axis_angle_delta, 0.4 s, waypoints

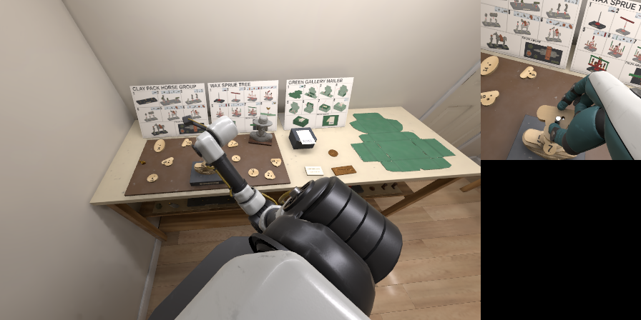R 489 -285 223, 33 32 -89, 70 -71 0, 10, tips 16 33 122, 15 72 125, 6 45 63, -10 43 56, -22 42 51. Base. Head -45 50. Camera 47 -60 694, 45 -45 -77, -71 -71 0

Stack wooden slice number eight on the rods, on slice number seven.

position: -0.1 0.1 0.0; rotation: -0.42 0.90 0.05 0.2; gripper: 4.6; thumb: -0.1 -2.8 0.2; index: 0.0 1.8 0.0; middle: 0.0 -0.1 1.0; ring: 0.0 -0.2 0.9; little: 0.1 -0.2 0.9
base: 0.0 0.0 0.0
head: 0.1 0.0
